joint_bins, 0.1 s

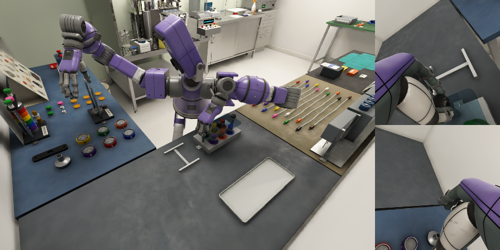R joints 54 118 23 90 -63 90 -169, 402 -418 307, 0 0 -100, 100 0 0, 96, tips 15 -12 123, 21 106 124, 4 106 125, -13 107 122. L joints 146 54 -77 141 91 -76 52, 386 71 96, 1 1 -100, -77 63 0, 20, tips 24 -29 124, 23 -66 125, 4 -61 124, -11 -43 56. Torso joints 250. Base. Camera 1034 27 672, -77 -4 -64, -6 100 1

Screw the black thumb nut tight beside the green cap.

128 128 128 128 128 128 128 255 128 128 128 128 128 128 128 128 128 128 128 128 128 128 128 128 128 128 128 59 128 129 128 128 126 128 128 127 128 128 128 128 128 128 128 128
